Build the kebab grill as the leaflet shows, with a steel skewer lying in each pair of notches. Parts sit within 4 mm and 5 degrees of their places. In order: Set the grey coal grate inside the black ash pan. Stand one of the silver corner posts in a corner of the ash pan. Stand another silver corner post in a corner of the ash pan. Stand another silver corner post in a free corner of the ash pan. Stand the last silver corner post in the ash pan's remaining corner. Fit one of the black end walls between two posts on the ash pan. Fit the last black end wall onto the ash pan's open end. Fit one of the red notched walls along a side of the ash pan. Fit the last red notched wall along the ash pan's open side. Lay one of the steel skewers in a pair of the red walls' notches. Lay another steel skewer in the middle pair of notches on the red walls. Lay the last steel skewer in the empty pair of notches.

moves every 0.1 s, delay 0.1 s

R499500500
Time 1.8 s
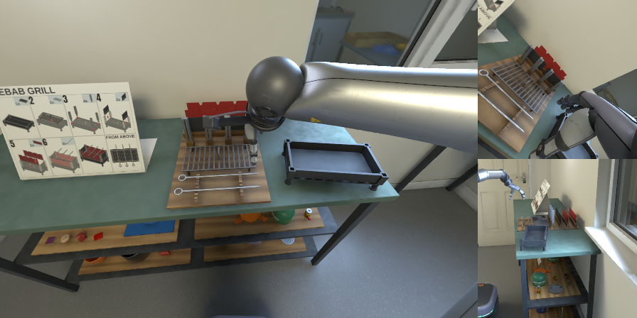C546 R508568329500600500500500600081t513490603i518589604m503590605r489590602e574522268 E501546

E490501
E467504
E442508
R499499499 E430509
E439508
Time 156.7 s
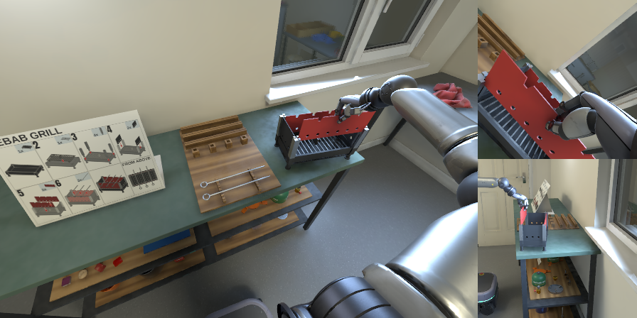C548 R586596385496599510478489597000t513533605i521543606m505543605r492536547e594557284 E482548

R499507498
R499517498
R499530498
R499537499
R499539499t500515494i497493497r499501500
R499536499
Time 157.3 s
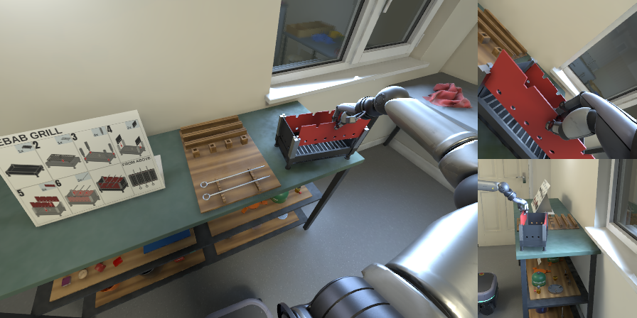C548 R586605385496599510478489597000t513533605i521543606m505543605r492536547e594559284 E482548

R499528498
R499519498
R499510498
hold
hold
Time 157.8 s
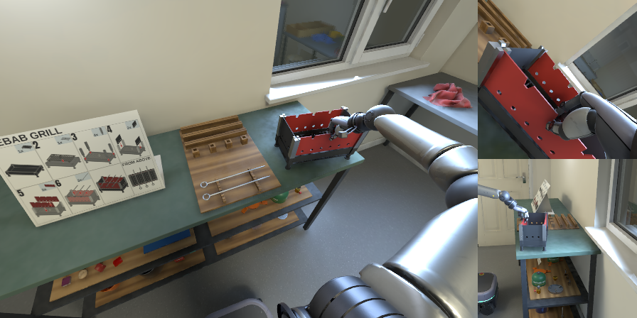C548 R586617385496599510478489597000t512533604i519543606m505543605r491536547e594562285 E482548

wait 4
R499500499
R499502499
R499504499
R499505499
hold
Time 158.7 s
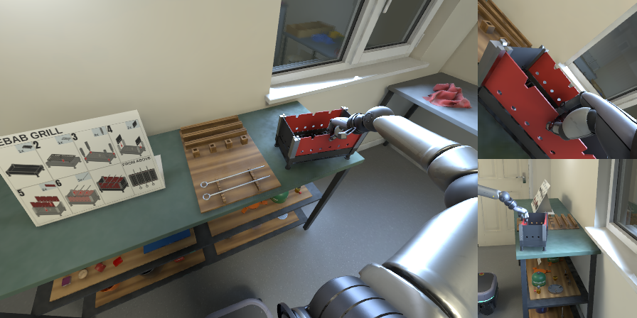C548 R586617385496599510478489597000t512534604i519543605m505543605r491536547e594562286 E482548

R500505499
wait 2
R500498499
R500491499
R500482499
R499474499
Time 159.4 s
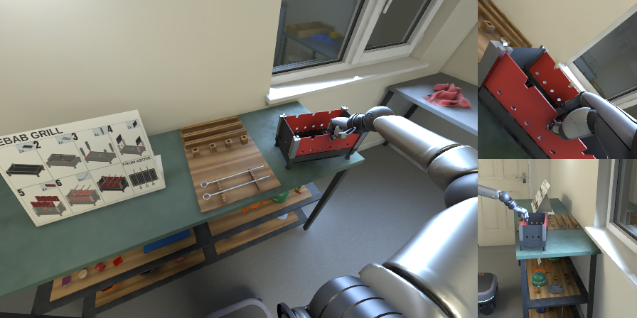C548 R586617385496599510478489597000t512534604i519543606m505543605r491536547e594562285 E482548

R498469498
R497468498
R498468499e500495499
R499469500
R499469499
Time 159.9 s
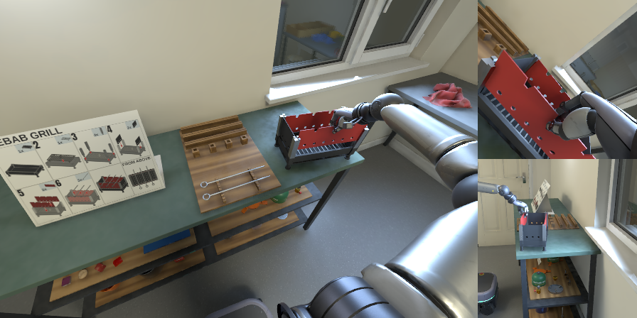C548 R585607385496599510478489597000t512534604i519543606m505543605r491536547e594559284 E482548

R499469499
R498471498
R498475498
R499482498
R499489499
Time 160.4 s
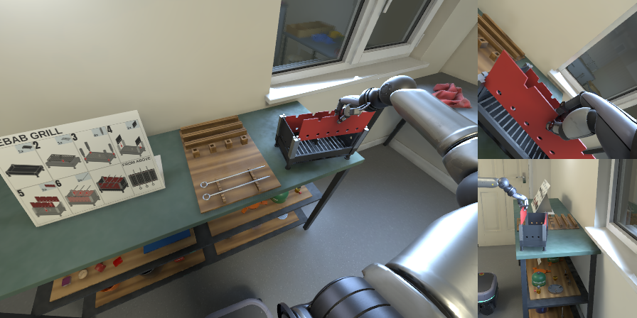C548 R585596385496599510478489597000t512534604i519543606m505543605r491536547e594556284 E482548

R499494499
hold
hold
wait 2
R499493498i499494498m500492495
R499489498
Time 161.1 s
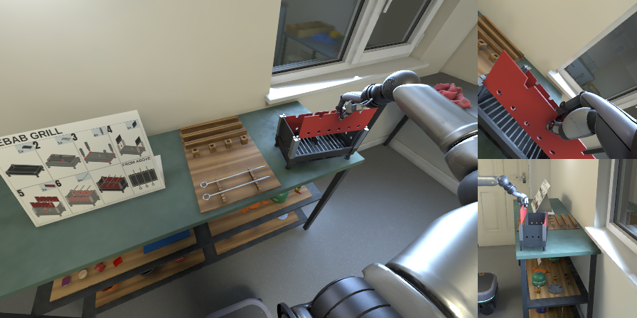C548 R585594385496599510478489597000t512534604i519543606m505543605r491536547e593556284 E482548

hold
hold
hold
R499497499
hold
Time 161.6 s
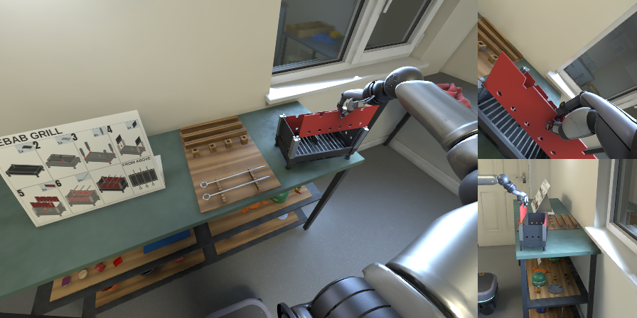C548 R586591385496599510478489597000t512533604i520543606m507543605r491536547e593555284 E482548

hold
hold
R499499498
R499501498
R499504498
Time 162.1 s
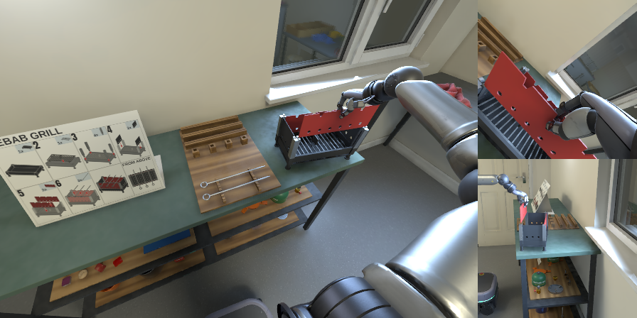C548 R586591385496599510478489597000t512533604i520543606m507543605r491536547e593555284 E482548

R499505498500500501500
R499505499
R499505499
R499504499
R499505498
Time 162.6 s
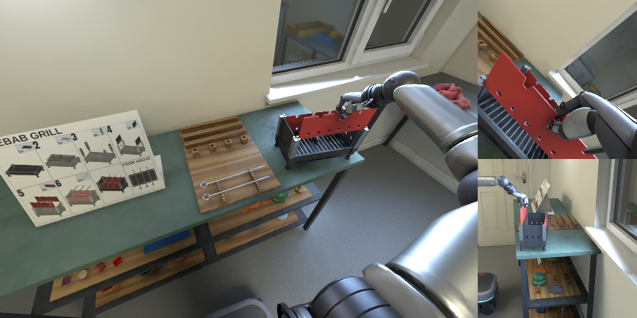C548 R586594385495599510478489597000t512533604i520543606m507543605r491536547e593556284 E482548

R499505498
hold
hold
hold
Rt501514494
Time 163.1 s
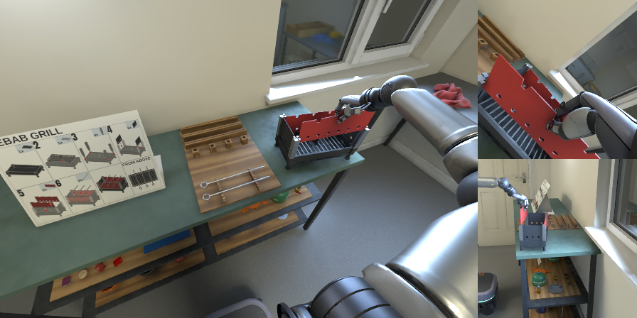C548 R586596385495599510478489597000t512533604i520543606m507543605r491536547e594557284 E482548

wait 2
R499490499
R499483499
R499476499
R498474498
R498480498
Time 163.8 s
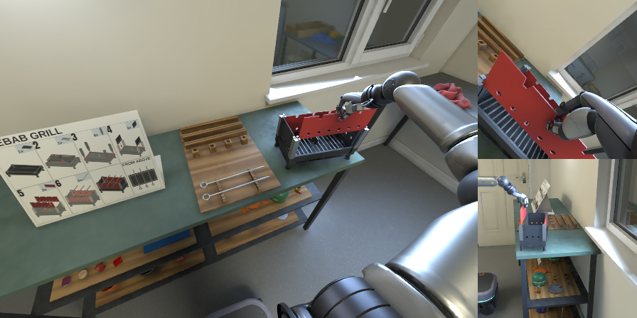C548 R586593385495599510478489597000t513533604i520543606m507543605r491536547e593555284 E482548

R498488498
hold
hold
hold
hold
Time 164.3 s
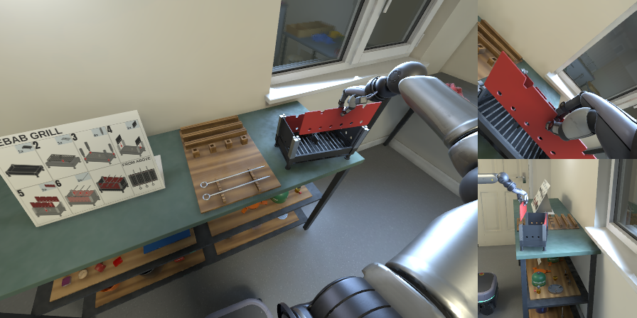C548 R585589385495599510478489597000t513533604i520543606m507543605r491536547e593554284 E482548

hold
hold
R499502498499499501500t502515495i499495498m498491495
R500506498499499502500
R500506498499499502500
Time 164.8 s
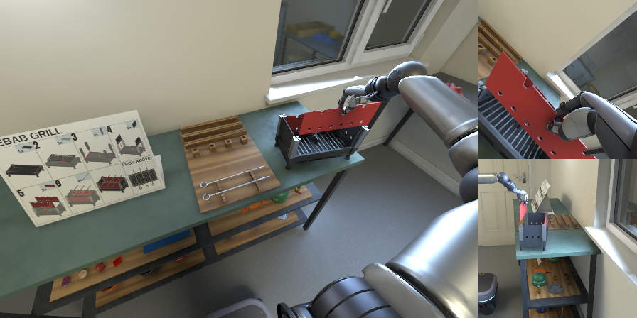C548 R585589385495599510477489597000t513533604i520543606m507543605r491536547e593554284 E482548

hold
hold
hold
hold
hold
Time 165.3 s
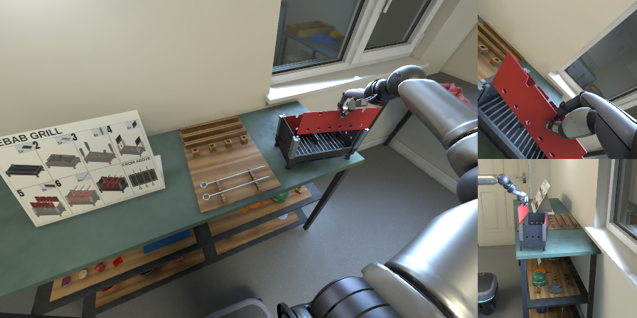C548 R586591385493599509477490597000t514533605i520544606m507542605r491536547e593555284 E482548

hold
hold
hold
R498497498
hold
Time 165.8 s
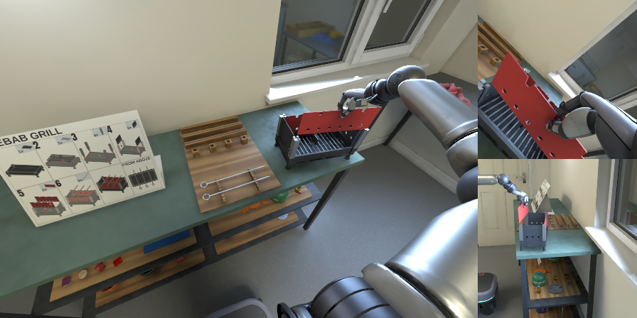C548 R586591385493599509477490597000t514533605i520544606m507542605r491536547e593555284 E482548

hold
hold
R499498499499497500500
R499498499498495500500
R499498499498493499500
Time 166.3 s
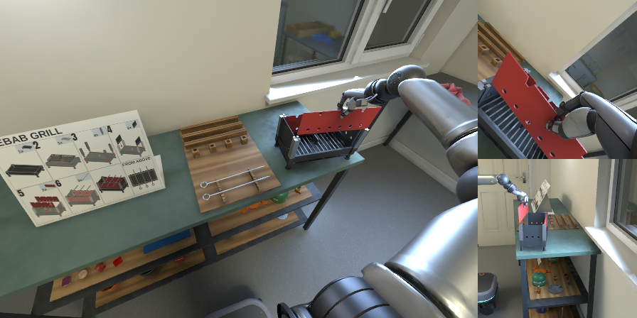C548 R586591385493599508475491596000t514533605i520544606m507542605r491536547e593555285 E482548

R499497500498493499500
hold
hold
hold
hold
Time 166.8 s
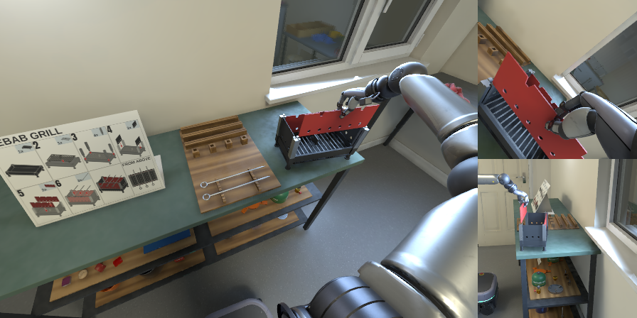C548 R586591385493600505469493595000t514533605i520544606m507542605r491536547e590554287 E482548

hold
hold
hold
R499499498
R499501498500499500500
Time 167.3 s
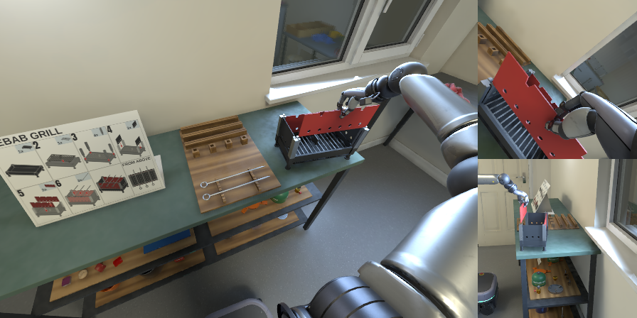C548 R586591385493600505469493595000t514533605i520544606m507542605r491536547e590554287 E482548

R499503497
R498505498t500515494m497493496
R498505498
R499505498
R499505498m500494497
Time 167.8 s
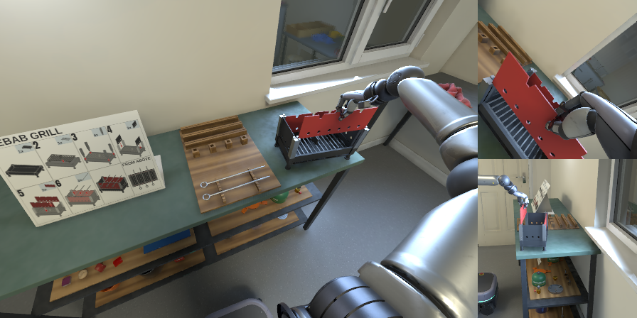C548 R586594385493600505468493594000t513534605i520544606m504543605r491536547e591555287 E482548

R499505498499500500500
R499505498
hold
hold
hold
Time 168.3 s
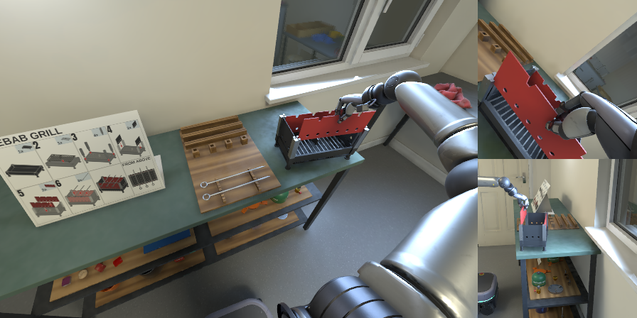C548 R586596384493600504468494594000t513534605i520544606m505543605r491536547e591555287 E482548

hold
R498508499
R498518499
R499530499501500499500
R499537499
R499539498
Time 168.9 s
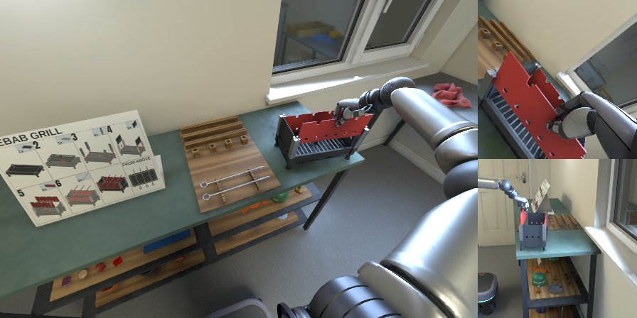C548 R586602385493600504468494594000t513534605i520544606m505543605r491536547e591557287 E482548

R499536498
R499528498
R499519498
R499510499
hold
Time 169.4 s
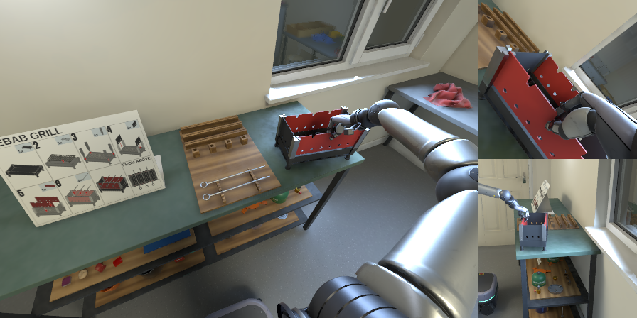C548 R586616385494600505468494594000t513534605i520544606m505543605r491536547e592561288 E482548

hold
R499499498
hold
hold
hold
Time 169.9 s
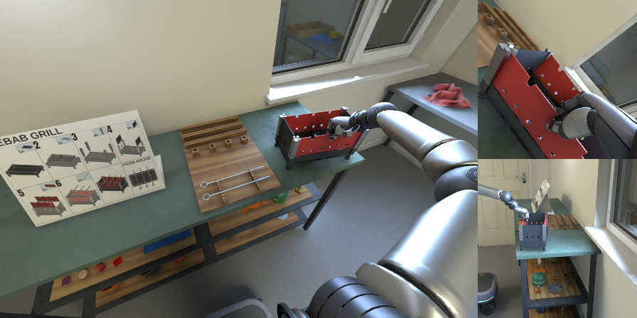C548 R586617385494600505468493594000t513534605i520544606m505543605r491536547e592562288 E482548

R499500499t500507498i499497499m500497499
Rt501500500i500499500m500499500
Rt500499500i500502500m500502500
Rt500498500i500504500m500503500
Rt500497500i500506501m500504500
Rt500496500i500504500m500504500
Rt500498500i500503499m500503500r500499503
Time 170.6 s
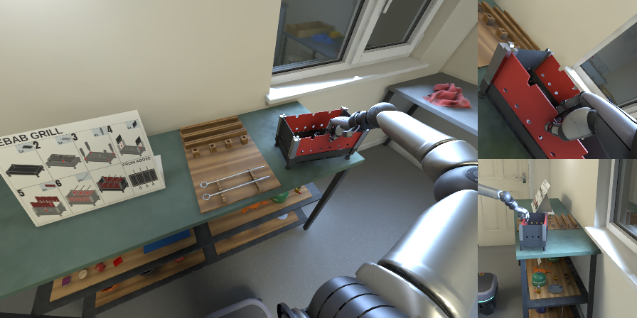C548 R586618385494600505468493594005t513530605i520549607m505547605r491536547e592562289 E482548

Ri500500499m500502500r500499504
Rr500499504
Rm500501500r501499504
R499490499t500498500i500501500m500503500r501499504
R499474499
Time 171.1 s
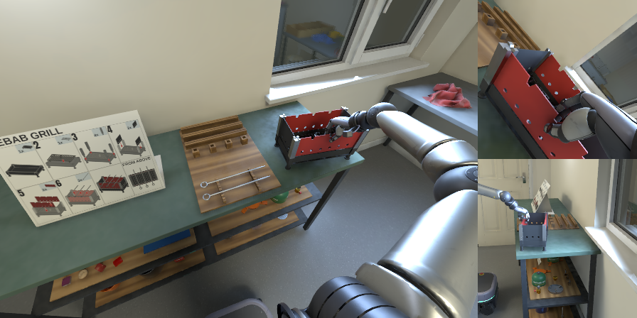C548 R586617385494600505468493594008t513529605i520550606m505549605r491535552e592562289 E482548

R498458499t500496500i500503500m500504500r500499502e501492497
R498446499
R499442499
R499442499
R499449499
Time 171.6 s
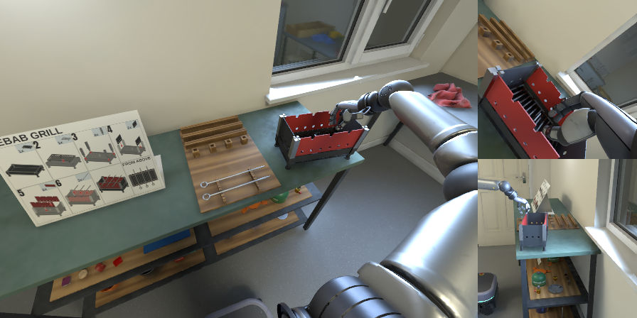C548 R586599385494600505468493594016t513525605i520553606m505554605r492534555e592558287 E482548

R499459499
R498473499
R498485499
hold
hold
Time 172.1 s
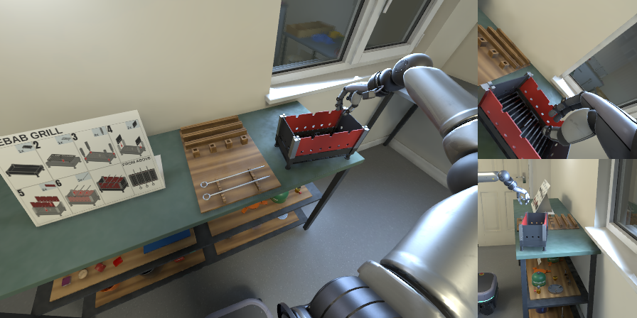C548 R585586385494600505468493594016t513525605i520553606m505554605r492534555e590552288 E482548

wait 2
Rt500499500i500502500m500499500
Rt499492501i499511502m499493495
Rt499479501i497523501m499484480
Rt500470499i494530498m500485468
Rt501473497i495525496m501492467
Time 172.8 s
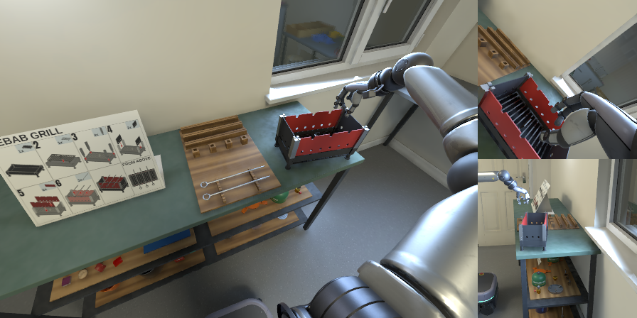C548 R585586385494600505468493594031t512512606i518570608m504541592r492534555e589552288 E482548

Ri496514497m501497480
Rt500492498
Rm500500495
Ri499500500
R494501498500501499500t500508500i499492501
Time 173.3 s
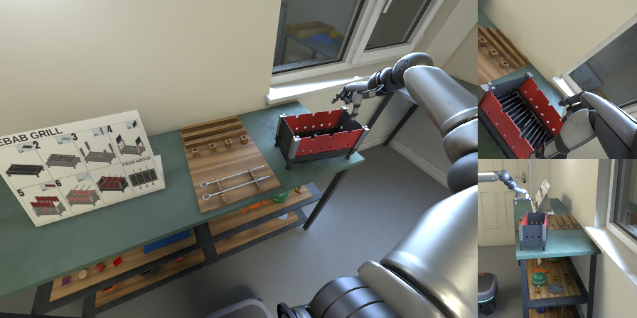C548 R585586385494600505468493594061t512489603i513589604m505536564r492534555e589552288 E482548

R485504496t500514496i499489497
R470509493499503499500t500516489i500488493
R453516490499505499500t500513488i500488487
R439520488499506499500t501511491i501490490e505498491
R431523486500507499500t501511496i501490494
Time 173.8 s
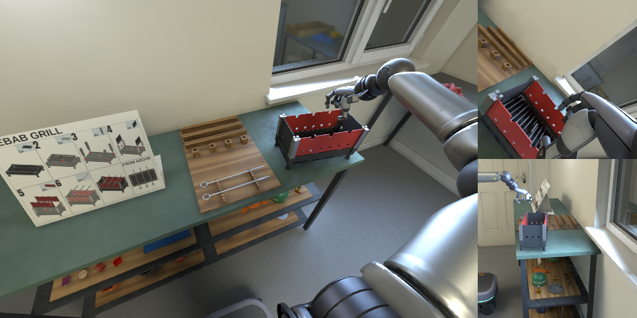C548 R575590383496600504472495596032t513509593i513570595m505537563r492534555e591551286 E482548

R428525485500507500500t501509498i501490498
R427525485499508500500t501512499i501488500
R426525484499508500500t500501499i500499499e477473513
R426526484499508500500t500502499i500499499m500500498r500500499e468470518
R426526484499507500500t500499500i500496500m500499500r500500501e461472522
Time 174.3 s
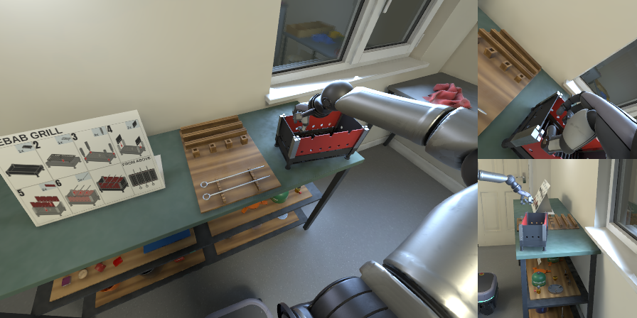C548 R546600377498600504482496598015t514521590i514559591m505537562r492534555e587545286 E482548

R427526485499507500500t500501500i500496500m500500501r500500501e454475526
R427526485499508500500t501503500i501496500m500500501e449480528
R427526485499508500500t500504500i500498500e445485528
R426526485499508500500t500501499i500498499m500500499r500500499e441491528
R426526484499508500500t500501500i500499500m500501500e438497527
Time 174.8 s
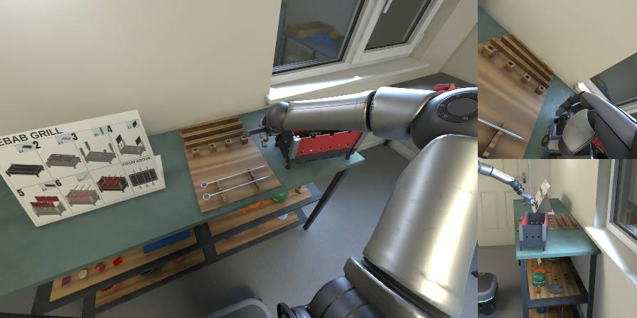C548 R517611371499600502492498600009t514524590i515555591m505536562r492534556e569534296 E482548

R426526484499508500500i500498500m500500499
R427526484499508500500t501504499i501495499m500500498r500500498
R427525485499507500500t500501500i500499500m500500501r500500501
R429524485499507500500i500501501m500500501r500500501
R436522486499506500500e444520510
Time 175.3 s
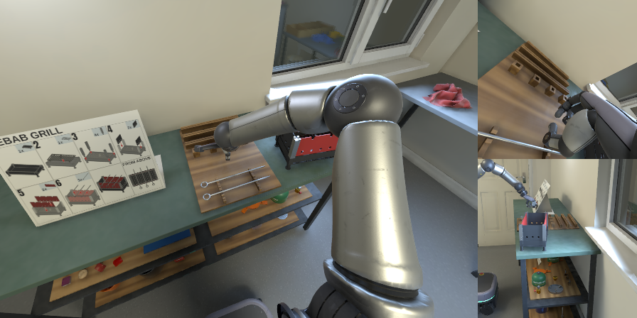C548 R487622365500600501503499600006t515526590i515552591m505536562r492534555e542535306 E482548

R448518488499505500500
R465512491i500501500
R481505495500502500500
hold
hold
